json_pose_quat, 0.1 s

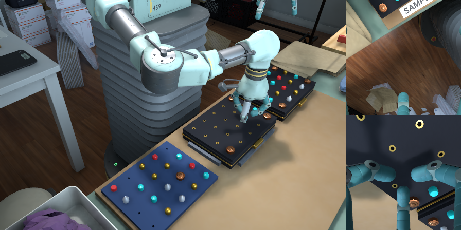R 496 -34 93, 0 0 -100, -33 94 0, 23, tips 0 -20 132, 17 10 133, -17 10 133. L 342 295 305, 0 0 -100, 0 -100 0, 142, tips 0 82 147, 71 -41 147, -71 -41 147. Base. Camera 796 -679 661, -53 55 -64, 72 70 1
{"right": {"position": [0.496, -0.034, 0.093], "rotation": [0.001, -0.166, 0.986, 0.001], "gripper": 0.023, "thumb": [0.000, -0.020, 0.132], "index": [0.017, 0.010, 0.133], "middle": [-0.017, 0.010, 0.133]}, "left": {"position": [0.342, 0.295, 0.305], "rotation": [0.001, 1.000, 0.000, 0.000], "gripper": 0.142, "thumb": [0.000, 0.082, 0.147], "index": [0.071, -0.041, 0.147], "middle": [-0.071, -0.041, 0.147]}, "base": [0.000, 0.000, 0.000]}

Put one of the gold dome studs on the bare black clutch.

{"right": {"position": [0.505, -0.105, 0.093], "rotation": [0.001, -0.097, 0.995, 0.001], "gripper": 0.025, "thumb": [0.000, -0.020, 0.133], "index": [0.018, 0.011, 0.133], "middle": [-0.018, 0.010, 0.133]}, "left": {"position": [0.343, 0.296, 0.304], "rotation": [0.001, 1.000, 0.000, -0.002]}}
